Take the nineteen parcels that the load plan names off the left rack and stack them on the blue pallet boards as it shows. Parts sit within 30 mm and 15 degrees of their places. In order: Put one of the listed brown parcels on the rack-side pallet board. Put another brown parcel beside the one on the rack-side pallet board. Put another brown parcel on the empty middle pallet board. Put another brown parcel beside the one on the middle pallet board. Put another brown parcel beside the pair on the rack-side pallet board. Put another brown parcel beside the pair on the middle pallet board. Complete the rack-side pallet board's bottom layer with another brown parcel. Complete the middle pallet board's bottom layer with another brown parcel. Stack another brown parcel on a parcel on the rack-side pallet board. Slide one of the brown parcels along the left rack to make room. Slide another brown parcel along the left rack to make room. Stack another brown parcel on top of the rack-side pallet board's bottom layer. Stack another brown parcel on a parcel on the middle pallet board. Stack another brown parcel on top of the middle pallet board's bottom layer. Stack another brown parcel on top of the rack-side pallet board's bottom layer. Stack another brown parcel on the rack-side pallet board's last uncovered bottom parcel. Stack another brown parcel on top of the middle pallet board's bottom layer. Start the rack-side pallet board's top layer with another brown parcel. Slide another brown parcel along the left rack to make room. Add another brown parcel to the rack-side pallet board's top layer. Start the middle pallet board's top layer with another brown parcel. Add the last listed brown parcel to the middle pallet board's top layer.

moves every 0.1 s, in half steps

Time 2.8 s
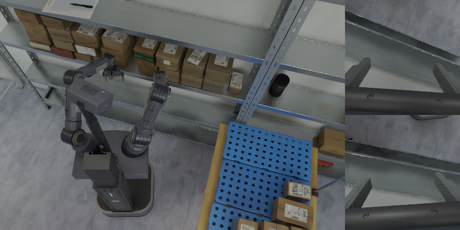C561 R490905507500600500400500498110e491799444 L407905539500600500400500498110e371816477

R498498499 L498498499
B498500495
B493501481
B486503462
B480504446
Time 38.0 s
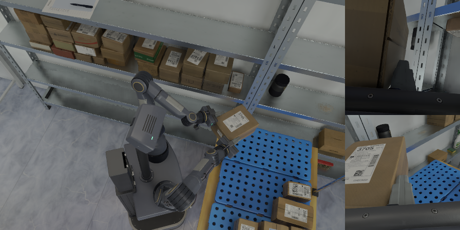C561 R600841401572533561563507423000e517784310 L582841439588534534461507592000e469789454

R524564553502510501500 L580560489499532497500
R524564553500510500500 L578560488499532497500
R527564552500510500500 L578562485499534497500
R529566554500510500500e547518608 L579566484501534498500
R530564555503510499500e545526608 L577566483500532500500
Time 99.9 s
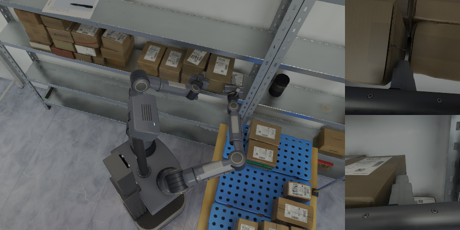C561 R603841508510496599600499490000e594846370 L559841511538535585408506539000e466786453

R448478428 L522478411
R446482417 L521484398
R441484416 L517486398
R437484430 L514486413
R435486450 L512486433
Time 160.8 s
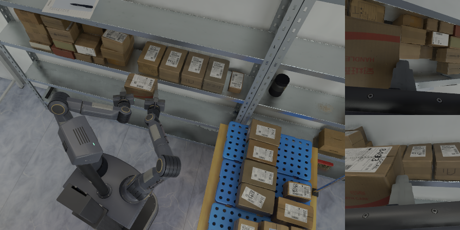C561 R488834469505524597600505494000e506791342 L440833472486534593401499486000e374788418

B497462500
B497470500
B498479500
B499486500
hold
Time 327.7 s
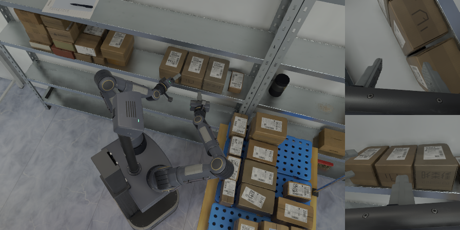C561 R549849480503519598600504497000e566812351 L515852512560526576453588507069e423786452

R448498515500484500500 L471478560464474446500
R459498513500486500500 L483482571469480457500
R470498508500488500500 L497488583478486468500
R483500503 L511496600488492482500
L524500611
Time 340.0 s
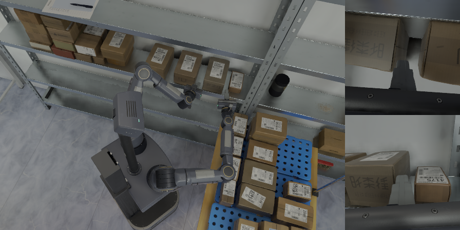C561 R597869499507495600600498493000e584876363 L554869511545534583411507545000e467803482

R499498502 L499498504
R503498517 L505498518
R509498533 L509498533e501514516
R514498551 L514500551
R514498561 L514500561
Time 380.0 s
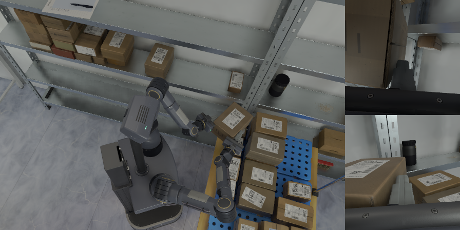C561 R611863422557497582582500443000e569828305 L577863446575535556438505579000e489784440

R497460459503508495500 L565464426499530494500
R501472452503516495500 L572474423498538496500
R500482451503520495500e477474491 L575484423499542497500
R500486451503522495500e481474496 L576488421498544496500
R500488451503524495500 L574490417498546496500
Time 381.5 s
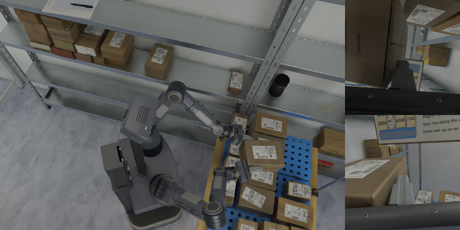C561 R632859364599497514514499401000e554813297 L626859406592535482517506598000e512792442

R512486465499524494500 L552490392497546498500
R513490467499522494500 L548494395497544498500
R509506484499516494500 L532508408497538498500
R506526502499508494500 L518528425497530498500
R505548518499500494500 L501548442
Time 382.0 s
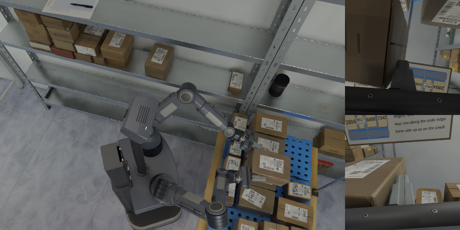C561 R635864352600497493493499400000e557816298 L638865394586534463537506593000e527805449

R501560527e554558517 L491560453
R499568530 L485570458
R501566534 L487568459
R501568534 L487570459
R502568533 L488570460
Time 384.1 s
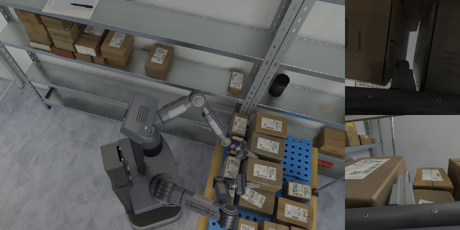C561 R638900353600494494493498400000e575848302 L641901394586533461539507592000e544833459

R490494486 L494496508
R493496485 L476492517
L452490520
L439486519
L439486519
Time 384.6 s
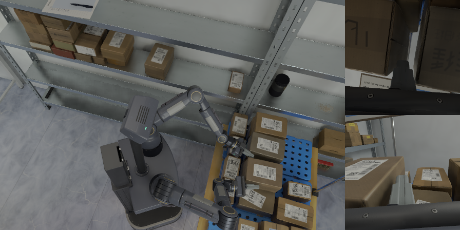C561 R637900351600495496496499400000e574847299 L633900398584533458542507590000e540831466

L436486519
L439486519
R499496512 L448484513
R504494522 L456480511
R507494529 L463478508
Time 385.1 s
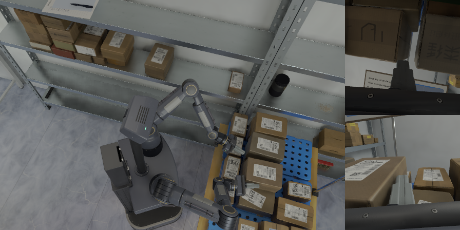C561 R637900353600495496496498400000e575847301 L619896402584533458543507590000e533823471

R506494531 L464478510
R507492536 L464478510
R505492535 L466480511
R500492517 L478486507
R486494503 L489494502
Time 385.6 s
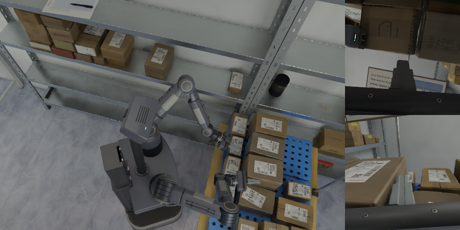C561 R639899358600495495495498400000e577848304 L612891403584533458543507590000e527818473

R454490503e499492502 L493500500
R423488513e503496509 L492500502
R408486522e508504517 L488498504
R407486523e511514520 L488496504
R410482521501498503500e508506520 L491494503
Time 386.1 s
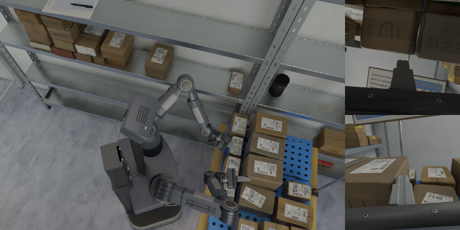C561 R624897361600495496496499400000e577848307 L610891404584533458543507590000e526817474

R416476520502496508500 L491488503500498500500
R434464511504494519500 L488478504
R448454505505490528500 L486466503501496498500
R454450503506488531500 L486462503501494498500
R454450503505486532500 L486462503
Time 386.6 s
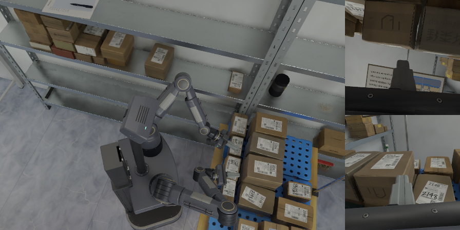C561 R606888365599513503503502400000e572837302 L607885405586533460540507591000e522811472

R453448504506486533500 L487460505500496500500
R455452506506488531500 L488462507500496500500
R471470504503492521500 L492478504500496500500
R487488501 L497490501
hold
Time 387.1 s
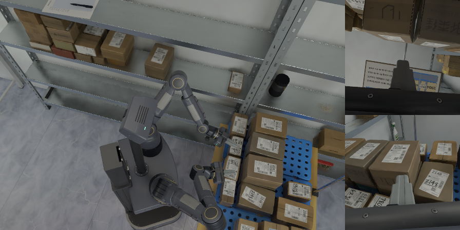C561 R597879365593534512511506401000e554817293 L605879406587533463537507593000e516805470

hold
R497498501
hold
R496498502 L496498502
R496498502
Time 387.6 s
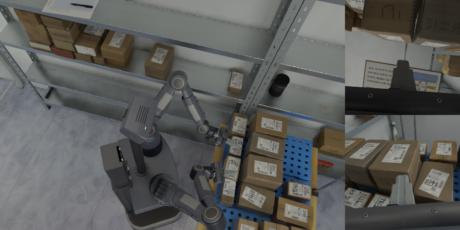C561 R597879365593534512511507401000e554817294 L605879406587533463537507593000e516805470

L496498502
hold
hold
hold
L488492521500490500500
L477484545500478500500
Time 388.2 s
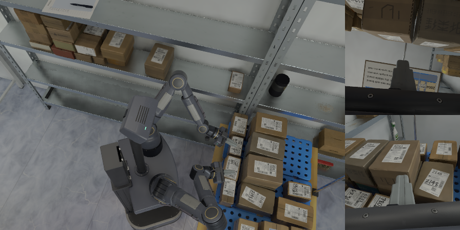C561 R597879366593534512511507401000e554817294 L605879406587533463537507593000e515804470

L464472574500466500500e446458490
L454466595499458502500
L448464608501452503500
L447464606501450503500
L447464609499448502500
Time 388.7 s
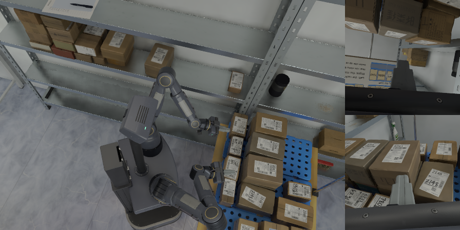C561 R597879366593534512511507401000e554817294 L594870430594534498500507600000e498793465

L446464611499448502500
L445464608499450502500
L442464606499450502500
L451470585499460502500
L463478564501470503500
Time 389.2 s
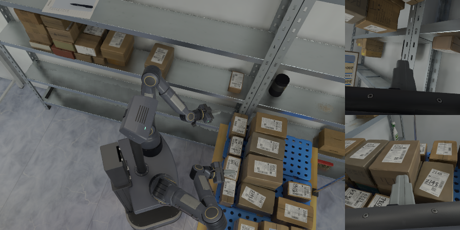C561 R597879366593534512511507401000e555817294 L580862456586536536459508591000e479787462

L481488535501484503500
hold
L497498501500498500500
hold
hold
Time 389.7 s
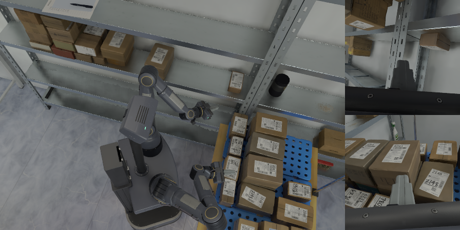C561 R597879366593534512511507401000e555817294 L578860461583537542452508587000e477787462

L498500499
hold
R498498503
R505492518504496498500e501496506
R515484542508488496500e500488514
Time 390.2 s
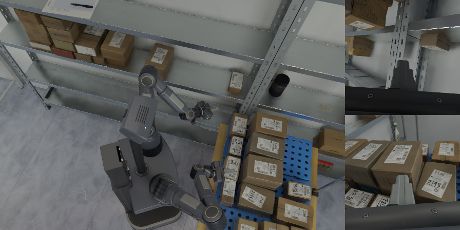C561 R598878368593533515513508401000e555817294 L578861461583537542452508588000e477787462

R527472570513478492500e500480524
R533460597516470491500e501472534
R535450619517462490500e497466544
R532440631513454487500e492462548
R525434633509450487500e486460549
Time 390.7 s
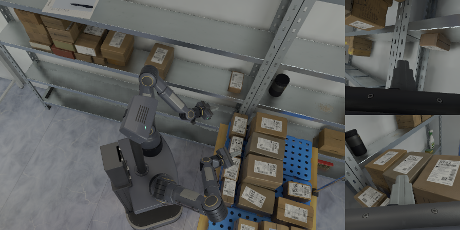C561 R607866396586521546543517411000e554809304 L578860461583537542452508588000e477787462

R515432627503452488500e482460548
R506434615498452489500e477462545
R498438598492456490500e476464539
R496448573490464490500e476470532
R496458555488472492500e479476527
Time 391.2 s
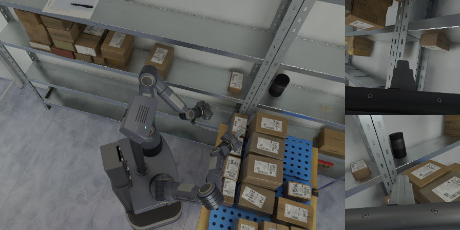C561 R609853419567517572572510431000e549800315 L578860461583537542452508588000e477786462

R497472537489482495500e485484519
R496482519492490497500e490490510
Re498496503 L498498499
hold
hold
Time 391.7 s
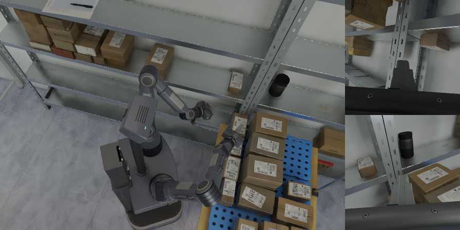C561 R609849424561519577578504437000e547797317 L578860461583537542452508588000e477786462

R498498499
hold
B496503506
B489508517
B480513532
B471518545
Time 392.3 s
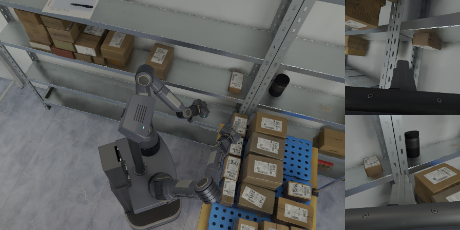C561 R602849432557519580581504441000e545797322 L570861467581537546448507585000e468786463

B464523556
B458527565
B453530573
B451530576
B449531579
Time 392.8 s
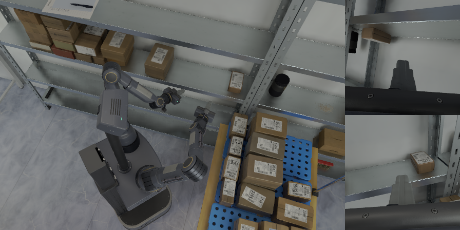C561 R561849467537519591592504461000e531797346 L521860493568537563430508571000e424786466

B449531579
B452530575
B457527567
B461524561
B469519548
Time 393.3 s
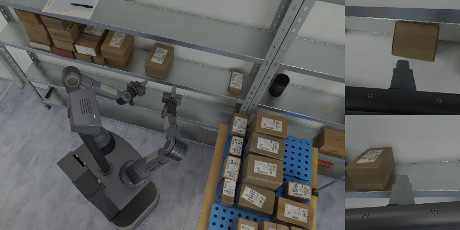C561 R508849492513519597599504486000e511798368 L464860507550537578414508551000e377786456

B477515536
B487509522
B495504509
hold
hold
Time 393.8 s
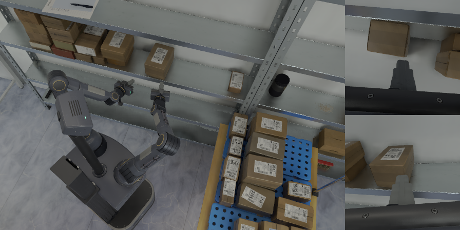C561 R493849496506519598600504493000e504798373 L447860509544537582411508545000e364786452

hold
hold
R500510517504500498500 L502504518
R508526542509502497500 L510510546501502498500
R514546572515504496500 L516518579503504499500
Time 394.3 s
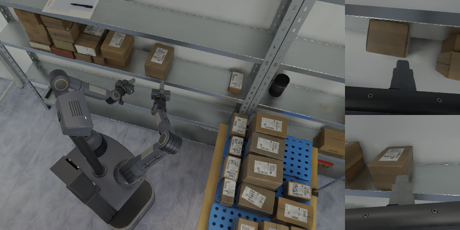C561 R494851500507516598600503493000e507801378 L449861513544536582411508545000e366787454

R515554591521504495500 L519522596503504499500
R514562599525504493500 L521524607503504499500
R514562597523504491500e530610608 L521524607504506498500
R511548576519504494500e511586583 L516518583
R507532553513502495500e505566557 L509512557503502499500
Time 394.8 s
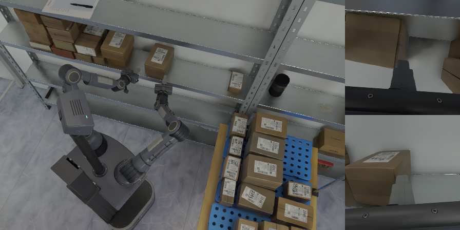C561 R498866524511498599599499489000e516825404 L454868538548534581413507549000e374793467

R504516527508502498500 L504504529
L502500508
hold
hold
R501498498
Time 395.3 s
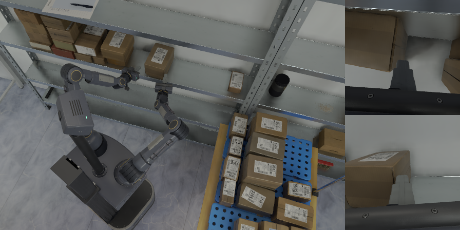C561 R499868528512495599599499488000e517830407 L455869542548534581413507549000e375795470

hold
L501498498
L502498497
L502498497
hold
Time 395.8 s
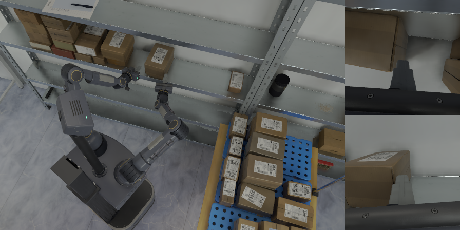C561 R499868528512495599599499488000e517830407 L455869542548534581413507549000e376795470

hold
R508498517 L508498517
R516498537 L516498537
R521500558 L521500558
R522498566 L520498562
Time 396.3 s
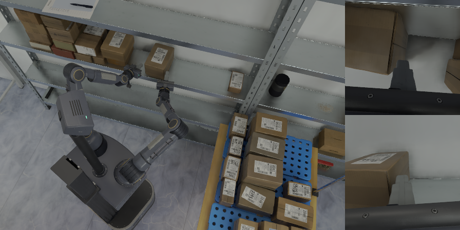C561 R502868535511495599599499488000e516834411 L458869549548534581413507549000e378797473

R523498569 L517498553
R521498568e478538543 L513498538
R514498561e476536542 L513498523
R505498549e475530536 L515498513
R489498531 L523496501
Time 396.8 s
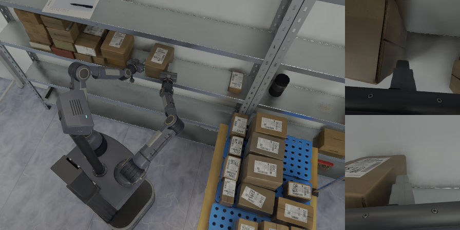C561 R506868552511495599599499488000e511842421 L462869559548534581413507549000e383800477

R474498514 L531496494
R468496507 L531498490
R464498507 L534498489
R464498507
L531498490
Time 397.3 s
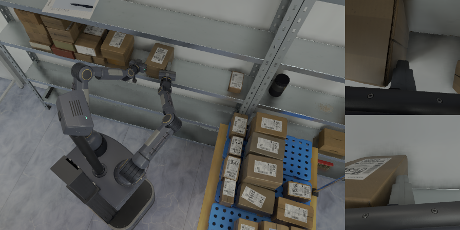C561 R505868553514495599599499486000e508842423 L465869559546534582412506547000e386801477

hold
hold
R461498504 L530498492
R458496505 L531496490
R458492505 L531492490
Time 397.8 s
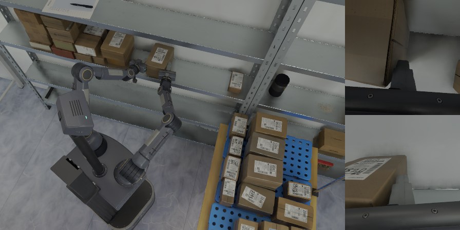C561 R505868554515495599599499485000e508842424 L465869559545534582412506546000e387801477

R457486502 L531486487
R454478490 L526478476
R450472473 L523472460
R444476447 L516476431
R439482427 L511482410
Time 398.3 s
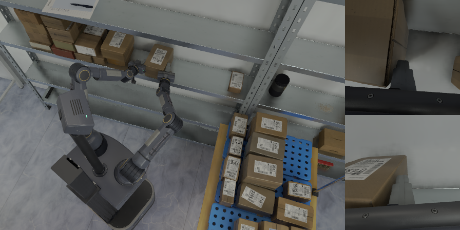C561 R503865546516496599599499484000e509836420 L463865552545534582411506546000e384797473

R435488414e517454458 L508486396
R435490412e512454457 L507488394
R432490408 L505492390
R432490405 L505492387
R432490405 L504492389
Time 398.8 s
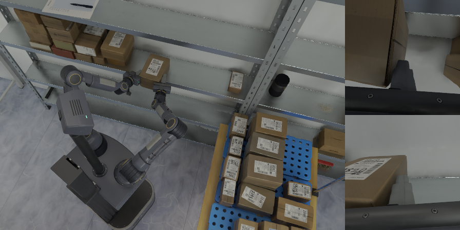C561 R497864523516496599599499484000e514824406 L457864528545534583411506545000e377790463

R432490408 L504492391
R437490423 L508492406
R442490446e496480481 L515492428
R450492471 L522494454
hold
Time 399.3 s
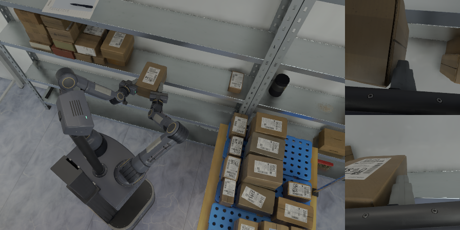C561 R492864507516496599599499484000e515818397 L453864513544535583411506545000e373788456

hold
hold
hold
B499499500
B491496500
B478491500
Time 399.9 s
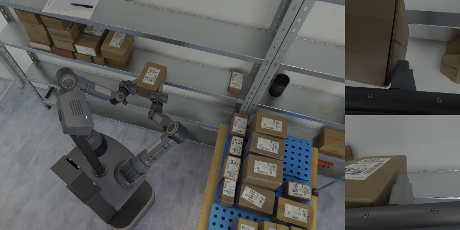C561 R492865507516496599599499484000e515818396 L453865513544535583411506545000e373788455

B467486500
B465485500
B475489500
hold
R461496514
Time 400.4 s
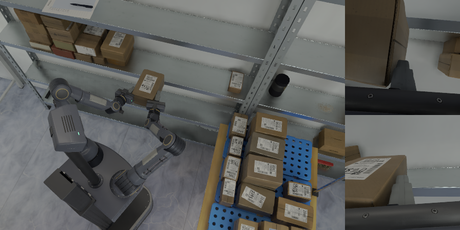C561 R488864491516496599599499484000e511818382 L449863496545534583411506545000e369788441

hold
hold
L525490481
hold
hold
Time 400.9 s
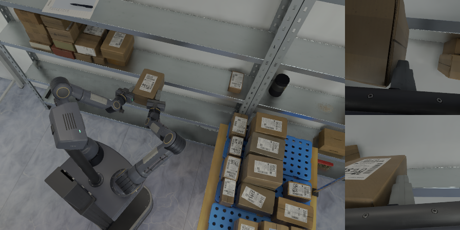C561 R489864493516496599599499484000e511818382 L449864498544535583411506545000e369788442

hold
hold
B501499498
B502498496
B503496494
